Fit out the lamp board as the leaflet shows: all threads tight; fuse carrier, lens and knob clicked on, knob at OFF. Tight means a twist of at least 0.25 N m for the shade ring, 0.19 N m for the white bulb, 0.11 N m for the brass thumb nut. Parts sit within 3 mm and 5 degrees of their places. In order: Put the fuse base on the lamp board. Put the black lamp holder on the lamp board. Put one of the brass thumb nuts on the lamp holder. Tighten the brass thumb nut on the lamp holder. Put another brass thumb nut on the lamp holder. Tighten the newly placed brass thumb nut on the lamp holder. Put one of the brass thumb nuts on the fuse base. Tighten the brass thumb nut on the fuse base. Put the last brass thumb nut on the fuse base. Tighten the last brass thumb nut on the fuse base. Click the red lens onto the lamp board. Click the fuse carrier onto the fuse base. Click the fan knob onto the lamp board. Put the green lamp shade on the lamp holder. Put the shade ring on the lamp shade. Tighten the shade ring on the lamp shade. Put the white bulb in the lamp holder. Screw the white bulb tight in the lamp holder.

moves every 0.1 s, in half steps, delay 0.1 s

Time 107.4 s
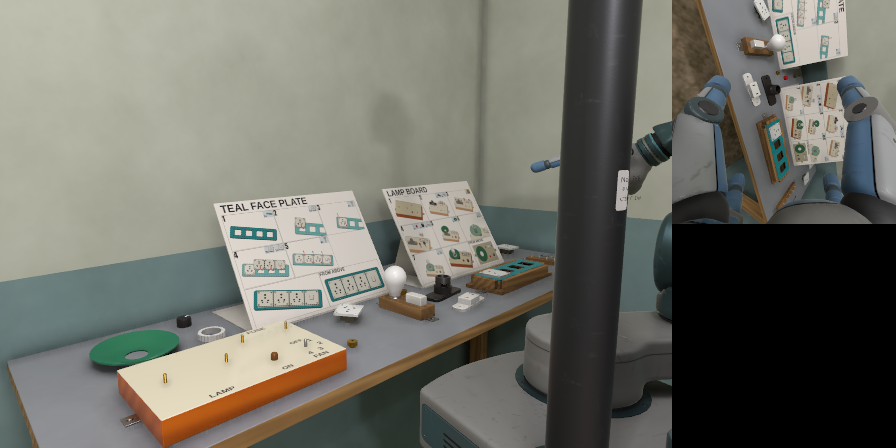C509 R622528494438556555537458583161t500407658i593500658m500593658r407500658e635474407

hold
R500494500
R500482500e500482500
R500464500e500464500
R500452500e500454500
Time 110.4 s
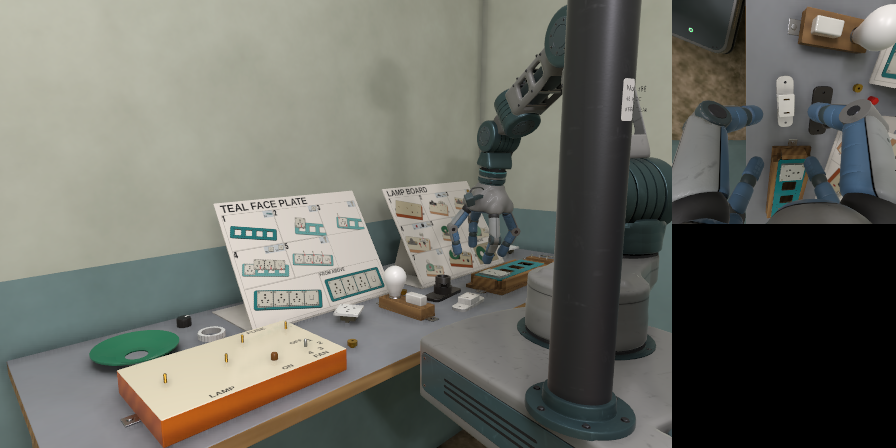C509 R582561518493599512494488599078t500453658i550500658m500550658r450500658e601459449

R492510505t500506498i493500498m500493498r507500498
Rt500501500i497500500m500497500r503500500
Ri499500500m500499500r501500500
R500502500
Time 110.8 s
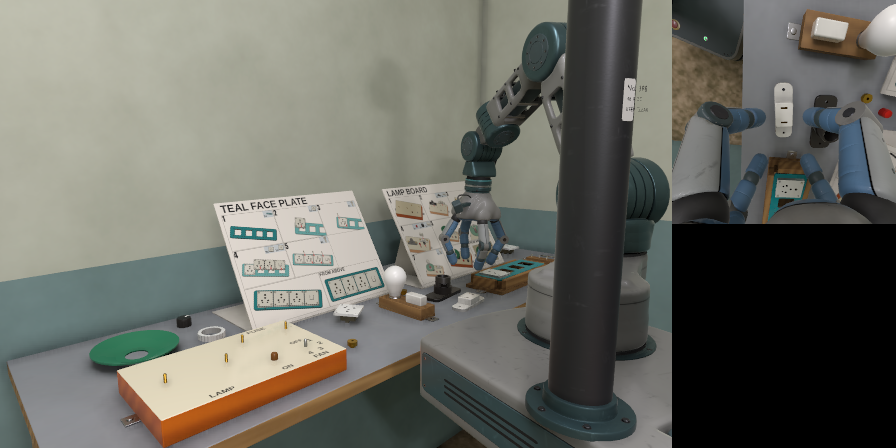C509 R579565519496600505493495600067t500457657i543500657m500543657r457500657e597462456

R498524502498500498500
R497552506496500496500
R495570509493500495500
R495574509493500495500e483538548
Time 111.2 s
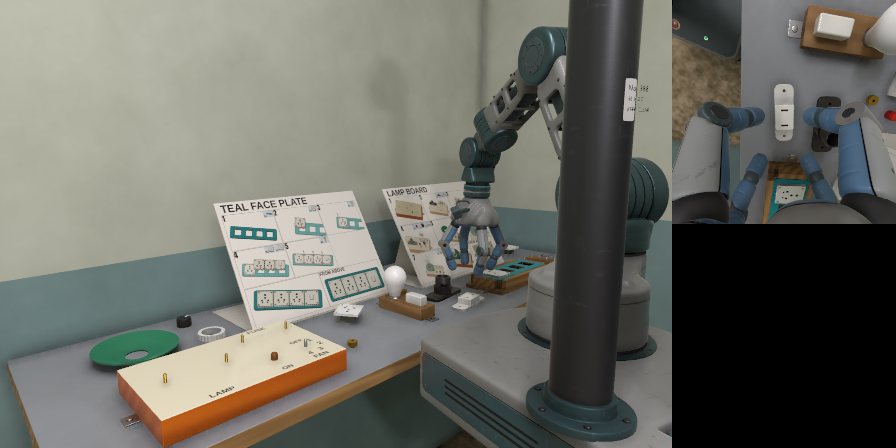C509 R579570520497600504493496600070t500455658i544500658m500544658r456500658e595464460

R496564504
R500552500500500498500
R500540500
R498532500
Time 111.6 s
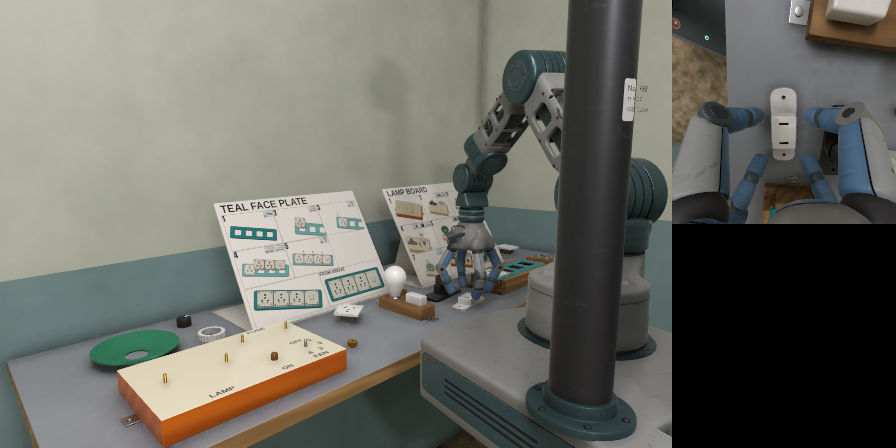C509 R579584521500600500493500600070t500455658i544500658m500544658r456500658e592471469

R500520500
hold
hold
hold
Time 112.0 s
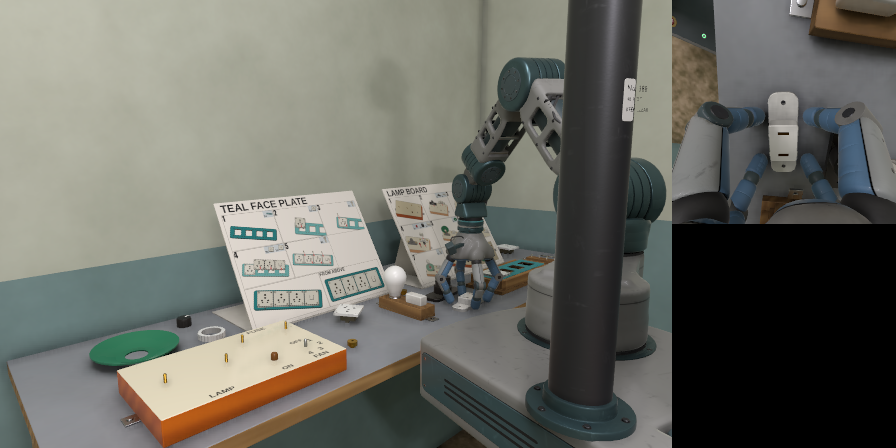C509 R578589521500600500493500600070t500455658i544500658m500544658r456500658e591473471

Rt500511500i495500500m500495500r510500500
hold
Rt500506500i495500500m500495500r505500500
Rt500501500i495500500m500495500r504500500
Ri495500500m500495500
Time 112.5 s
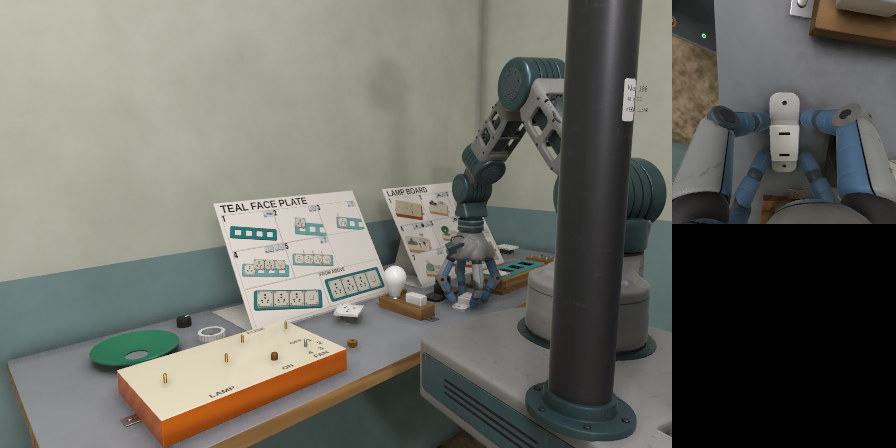C509 R578589521500600500493500600056t500465658i540500658m500540658r464500658e592473471

Rt500505499i495500499m500495499r505500499
Rt500513496i485500495m500485495r517500494
Rt500518493i476500490m500476490r526500489
Rt500512495i482500493m500482493r519500492
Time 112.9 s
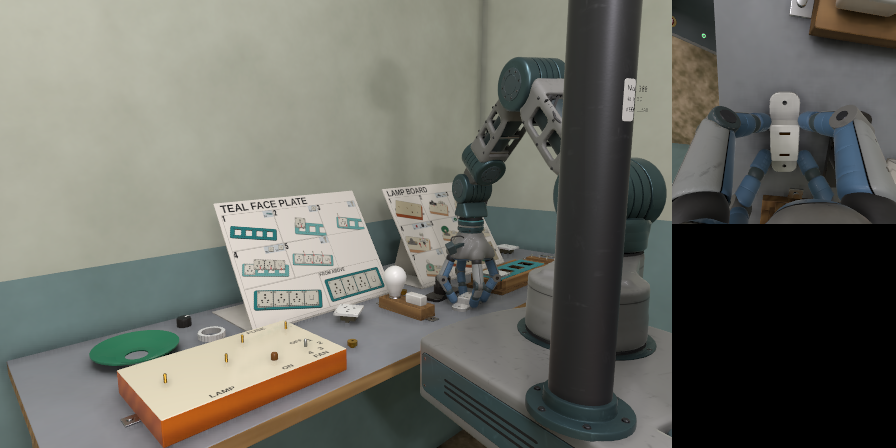C509 R578589521500600500493499600050t500467657i536500657m500536657r467500657e592473471

Rt500508497i487500495m500487495r512500495
Rt500506498i490500497m500490497r509500497
Rt500505498i491500497m500492497r508500497
Ri492500497
R500496500
R500490500t500506498i489501496m500489496r510501496
R497480492502500500500t500508498i486501496m501486496r512501496
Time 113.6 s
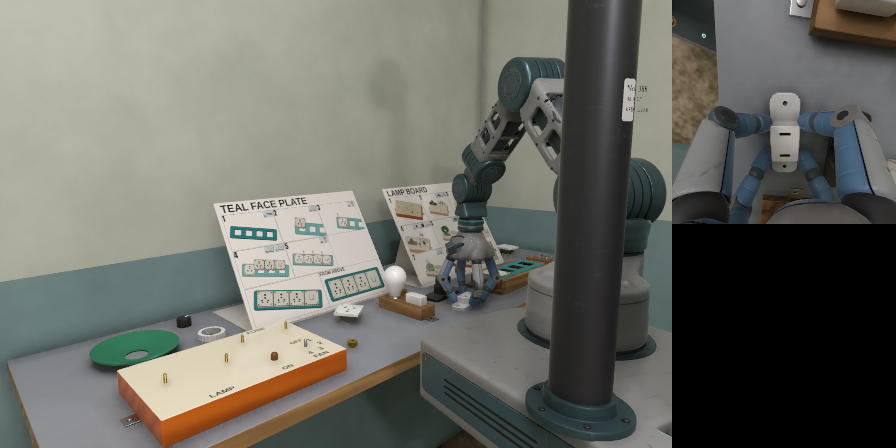C509 R578589521500600501493499600049t500468657i536500657m500536657r467500657e592473471

R492468479t500509497i485501495m501486495r514501495
R482458462510500501500i485501495m501485495r514501495
R474454440524500502500t500507498i487501496m501488496r513501496
R462454420539502504500t500502500i490501497m501490497r511501497
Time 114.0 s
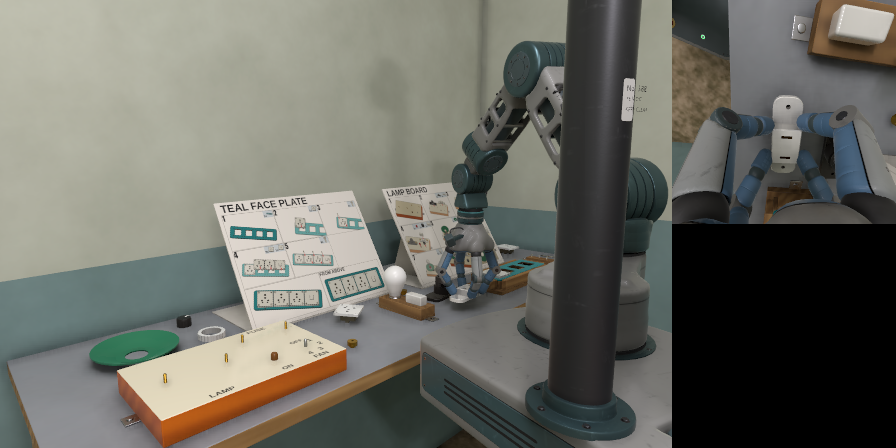C509 R576582515499600507493493600045t500471656i534500656m500535657r468500657e592467464

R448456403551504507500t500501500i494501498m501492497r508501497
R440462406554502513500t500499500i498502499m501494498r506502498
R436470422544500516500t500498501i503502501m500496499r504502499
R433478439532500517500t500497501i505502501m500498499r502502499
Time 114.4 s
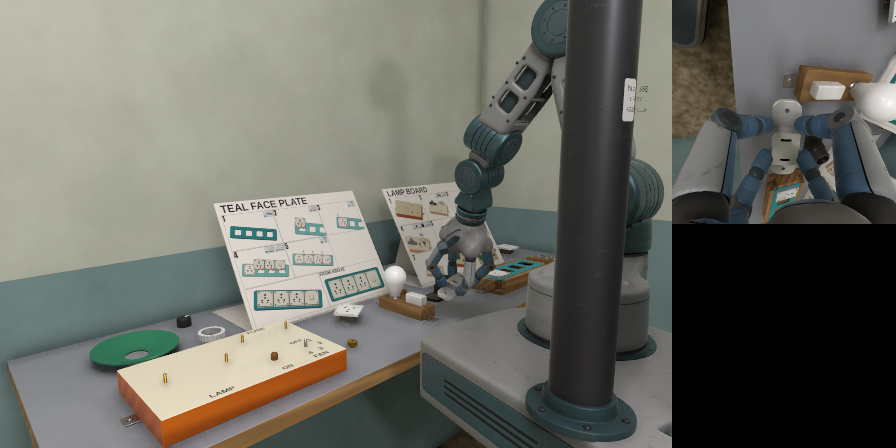C509 R564572497493590542497458591047t500470656i530500655m500536657r467500657e593456439

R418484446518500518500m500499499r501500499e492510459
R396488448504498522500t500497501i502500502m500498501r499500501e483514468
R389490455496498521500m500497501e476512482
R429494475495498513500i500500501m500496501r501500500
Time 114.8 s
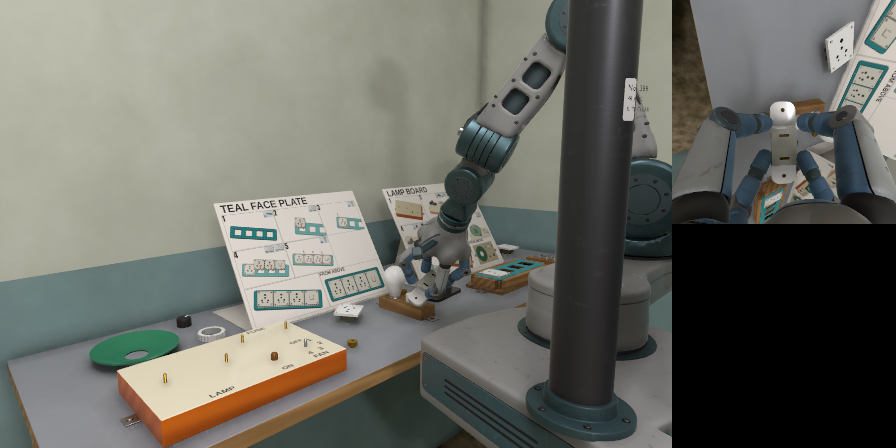C509 R545569487481583552504448585050t500467657i534500657m500536657r465500658e592457429

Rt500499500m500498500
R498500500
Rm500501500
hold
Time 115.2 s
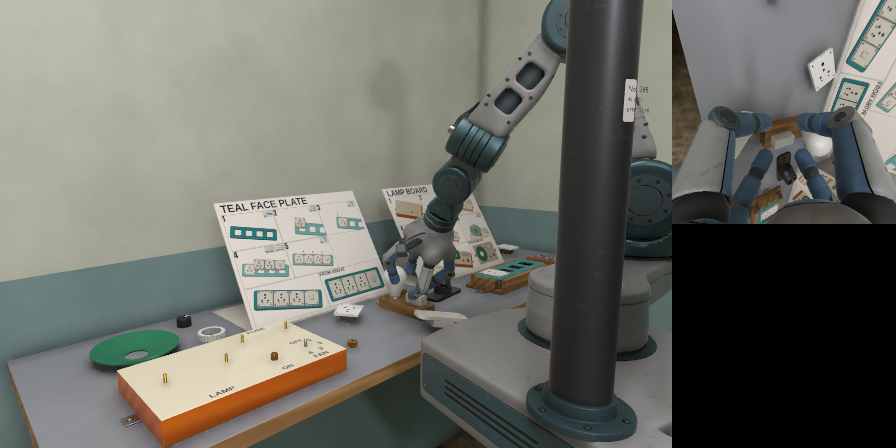C509 R539568485478583551505449586048t500466658i534500658m500533658r466500657e590458428

R500500500500500500500
hold
Rt500498500i502500501m500502500r497500501
Rt500487504i519500504m500513504r481500504
Rt500470505i551500502m500534505r453500504
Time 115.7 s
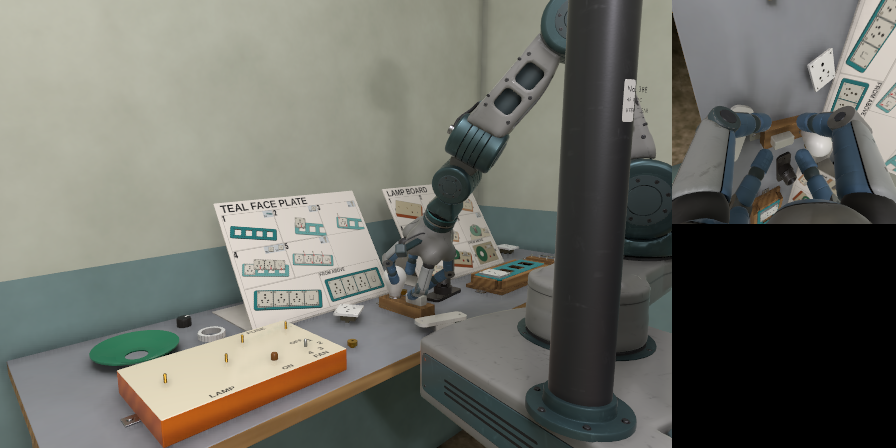C509 R539568485478583551505449586049t500466658i534500658m500534658r466500657e589458429

Rt500451501i577500486m500545502r427500489
Rt500455496i563500482m500544497r436500483
Rm500531494r459500482
Ri515500490
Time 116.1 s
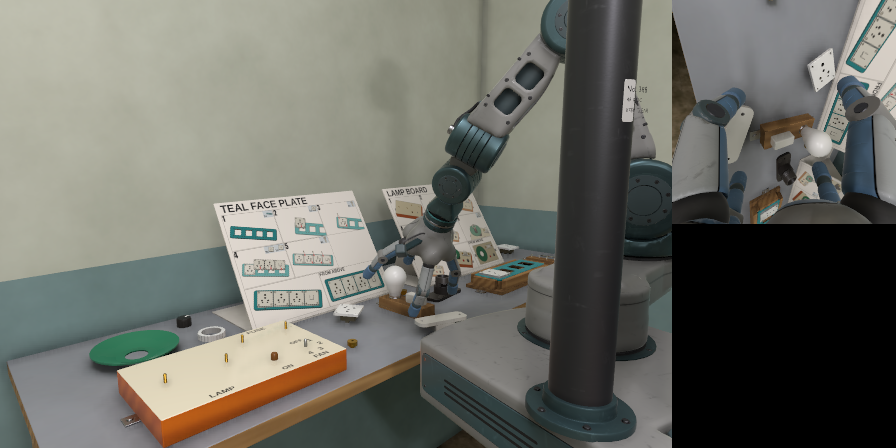C509 R539568485478583551505449586140t500418661i603500653m500577662r400500655e589458429

Ri510500493r487500490
Ri507500495m500503499r491500492
Rt500503499m500501499r509500506
Rm500501499r511500509
